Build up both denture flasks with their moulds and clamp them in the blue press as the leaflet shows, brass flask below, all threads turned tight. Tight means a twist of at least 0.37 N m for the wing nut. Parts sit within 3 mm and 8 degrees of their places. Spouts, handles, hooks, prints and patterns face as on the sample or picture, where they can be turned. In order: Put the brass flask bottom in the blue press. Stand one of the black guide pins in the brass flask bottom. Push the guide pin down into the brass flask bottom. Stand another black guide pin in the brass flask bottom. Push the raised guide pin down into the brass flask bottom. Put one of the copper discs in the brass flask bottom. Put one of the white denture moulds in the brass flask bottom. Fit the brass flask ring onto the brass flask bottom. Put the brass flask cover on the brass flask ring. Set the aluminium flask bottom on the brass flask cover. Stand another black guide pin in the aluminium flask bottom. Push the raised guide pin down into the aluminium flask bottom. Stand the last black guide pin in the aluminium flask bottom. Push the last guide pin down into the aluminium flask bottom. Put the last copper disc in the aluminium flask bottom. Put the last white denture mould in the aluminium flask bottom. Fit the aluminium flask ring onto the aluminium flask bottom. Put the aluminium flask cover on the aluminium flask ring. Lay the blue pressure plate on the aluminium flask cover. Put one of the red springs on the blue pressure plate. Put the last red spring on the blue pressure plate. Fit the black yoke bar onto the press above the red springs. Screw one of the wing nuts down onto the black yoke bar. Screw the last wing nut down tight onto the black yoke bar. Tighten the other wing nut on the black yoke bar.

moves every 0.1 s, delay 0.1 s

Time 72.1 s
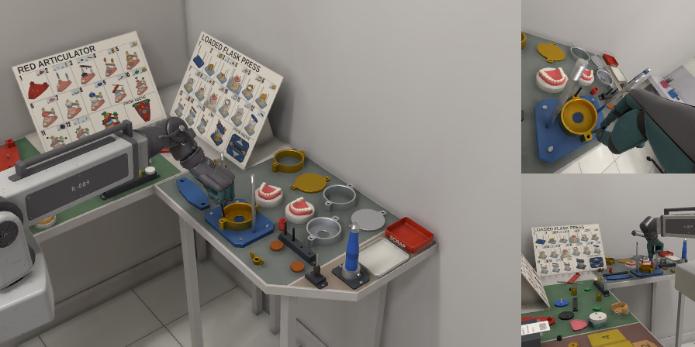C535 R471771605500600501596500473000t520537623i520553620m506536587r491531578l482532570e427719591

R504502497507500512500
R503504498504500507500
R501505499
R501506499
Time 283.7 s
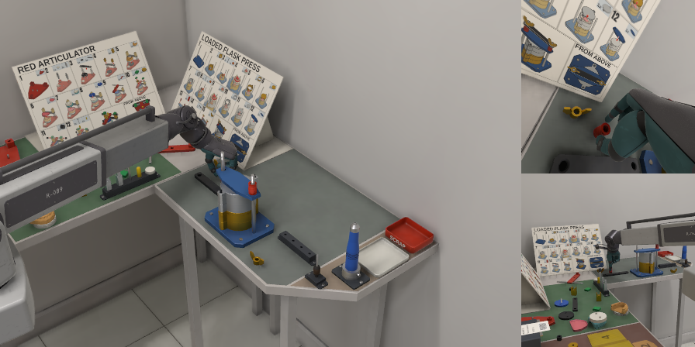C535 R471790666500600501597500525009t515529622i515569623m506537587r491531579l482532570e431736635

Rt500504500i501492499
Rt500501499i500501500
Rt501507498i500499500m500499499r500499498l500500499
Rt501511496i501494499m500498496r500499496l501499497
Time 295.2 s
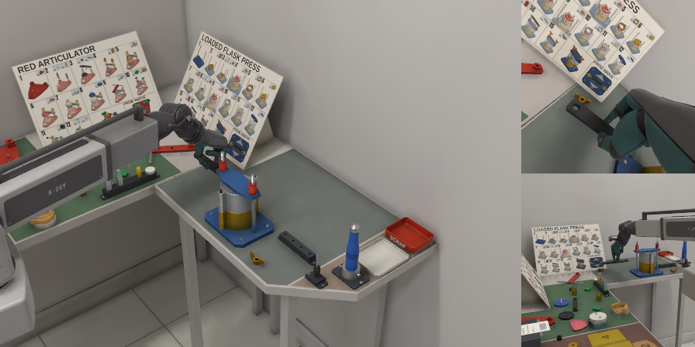C535 R463773656500600501579500561002t515532621i516565623m507532570r492529564l483531556e429723616

R501445499
R504447493
R509450483500501500500
R514459472
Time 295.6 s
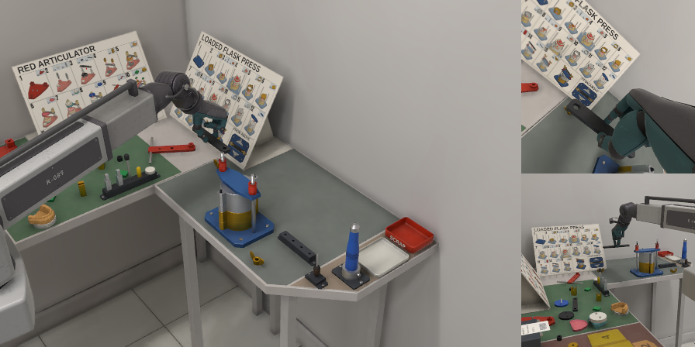C535 R464750654500600501579499561002t516532621i516565623m507532570r492529564l483531556e429704615

R518470462
R522478455
R523481453
R524482452
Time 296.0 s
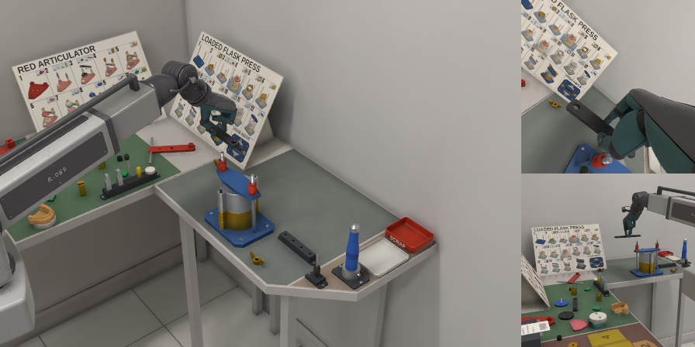C535 R471738638500600501580499560002t516532621i516565623m507532570r492529564l483531556e434693602

R523483453
R522491456
R518506462
R513517474
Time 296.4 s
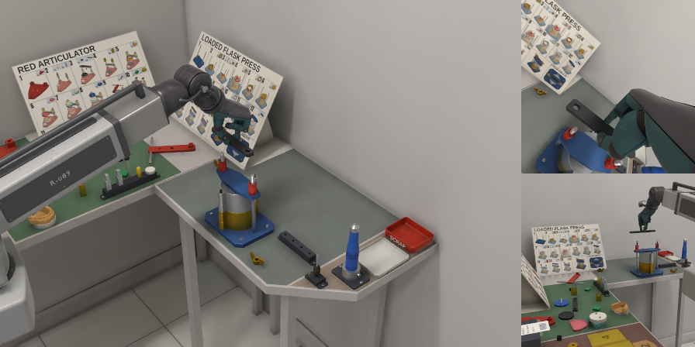C535 R480733619500600501580499560002t516532621i516565623m507532570r492529564l483531556e441688585

R506520488
R502516497
hold
R501501500
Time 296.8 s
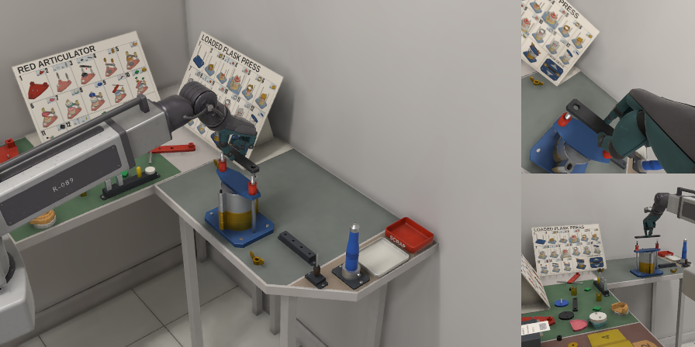C535 R482741614500600501580499560002t516532621i516565623m507532570r492529564l483531556e443694580

hold
hold
R500500499
R498501499500500499500
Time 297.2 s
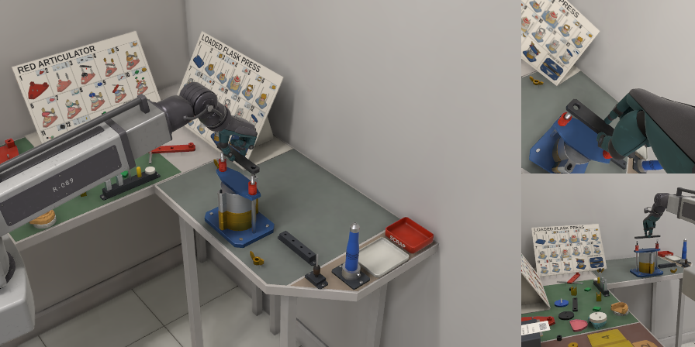C535 R482741614500600501580499560002t516532621i516565623m507532570r492529564l483531556e443695580

R498503499501500498500
R499504499
R500505499
R501505500
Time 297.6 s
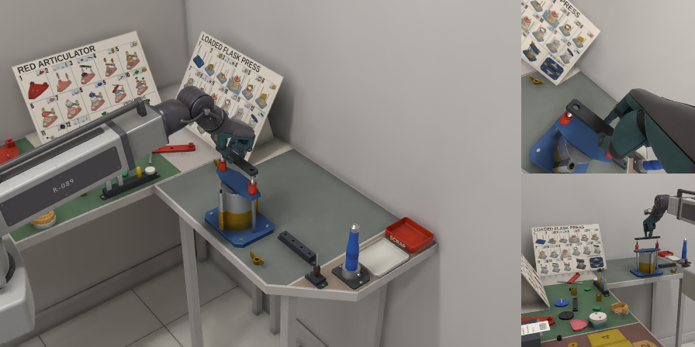C535 R482743614502600502580498560002t516532621i516565623m507532570r492529564l483531556e441696579

R501505500
R501504500
R501505500
R501505499
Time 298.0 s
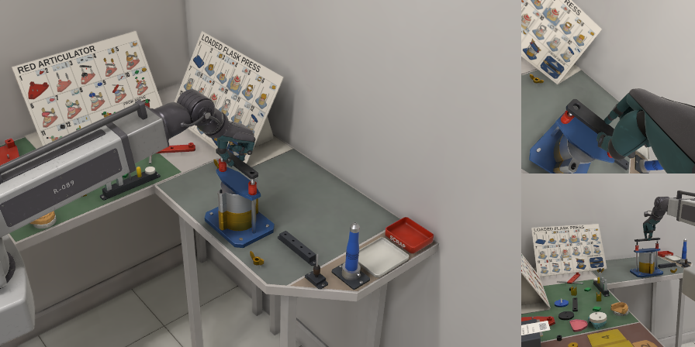C535 R482745614502600502580497560002t516532621i516565623m507532570r492529564l483531556e441698579

R501505499
R500505499
R500505500
R501505500
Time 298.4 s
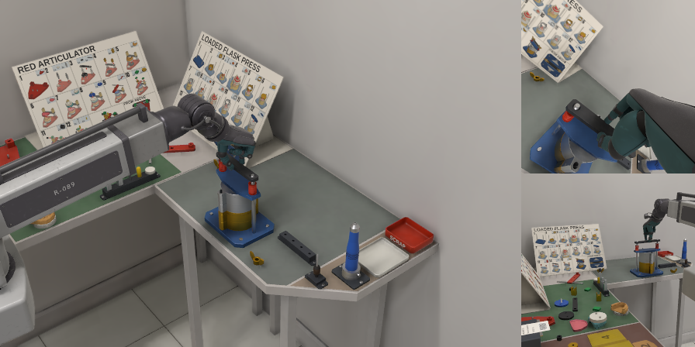C535 R482748614502600502580498560002t516532621i516565623m507532570r492529564l483531556e441700579

R501505500
R501505499
R500504499
R501502499
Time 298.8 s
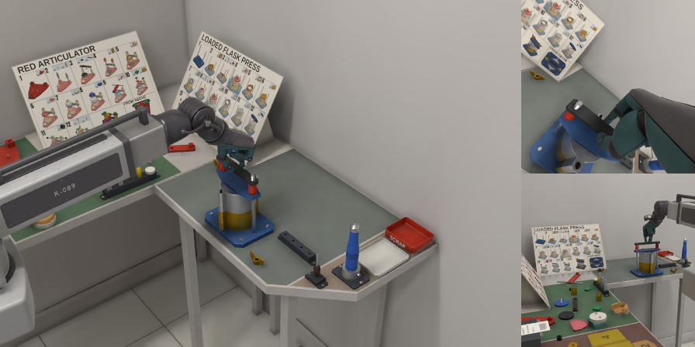C535 R482750614502600502580498560002t516532621i516565623m507532570r492529564l483531556e441702579

R501501500
Rt501513495
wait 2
Rt500507498i501492498
Rt500501500i500501500r500500499
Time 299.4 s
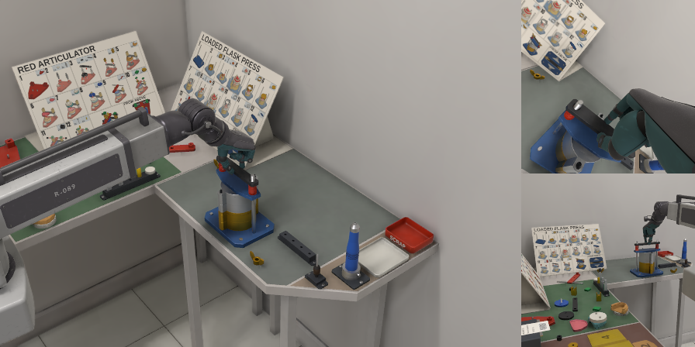C535 R482751614502600502580497560002t515531621i516565623m507532570r492529564l483531556e441703579

Rt500499500r500500499
Ri500501500r499500500
Rt500499500r499500500
Ri500501500r500501500
Rt500497500i500503500r501500500
hold
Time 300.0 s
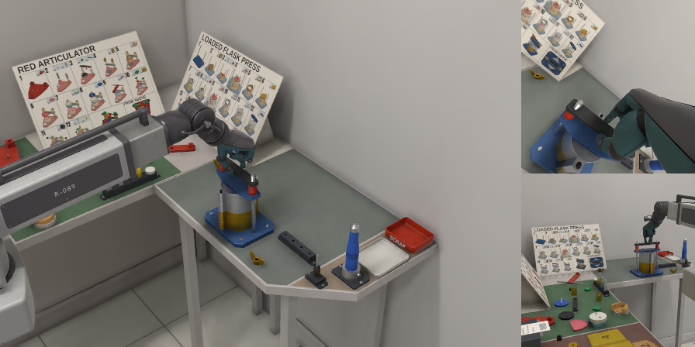C535 R482751614502600502580497560006t515529622i516568623m507532570r492529564l483531556e441703579

Rt500496500m500500503r500500503l500500502
Rm500502510r499501505l500500505
Rt500498500i499500500m500501508r499501506l500501510
Ri499500500m500500508r499500503l500501506
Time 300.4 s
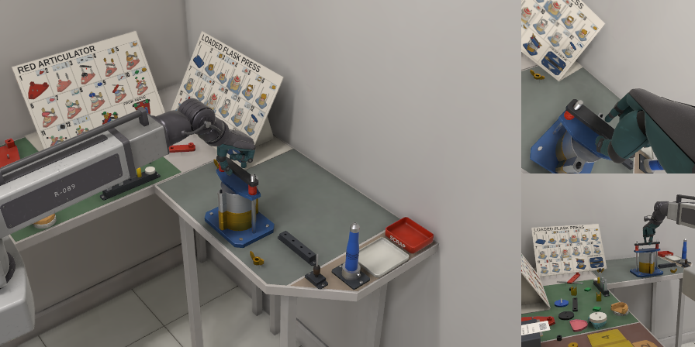C535 R482751614502600502580497560011t515526622i516570623m507533576r492530568l483531560e441703579

Rm499503508r499501503
Rt500499500r500501503l500500502
R501494500m499503505r500501503l500501503
R501485500r500501503
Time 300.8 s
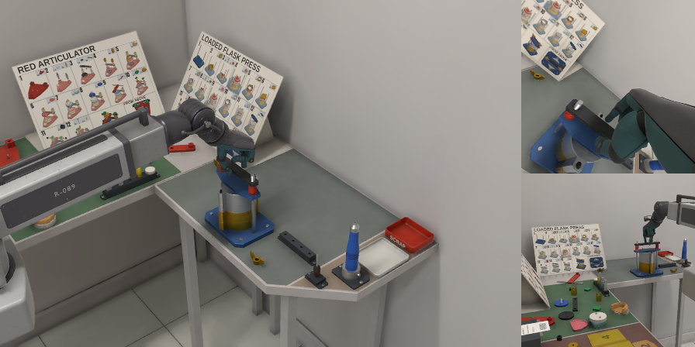C535 R482750614502600502580498560013t515525622i515571623m506535584r492531573l482531565e441703579

R499477507r500501503l500501502
R496472520500498500500m500500501l500501502
R493478535499496500500r500500502l500500504
R491493547500495501500
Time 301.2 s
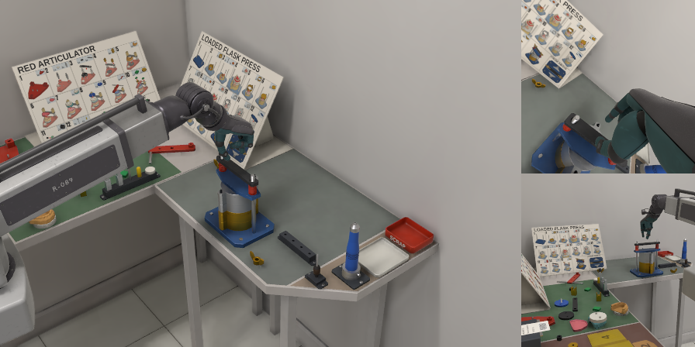C535 R480741620502600501579497562014t515524622i515570623m506536586r492532577l482532568e441696582

R490506553500495501500l500500502
R490510554500495501500l500500501
R490510552500494500500
R489509553501494500500
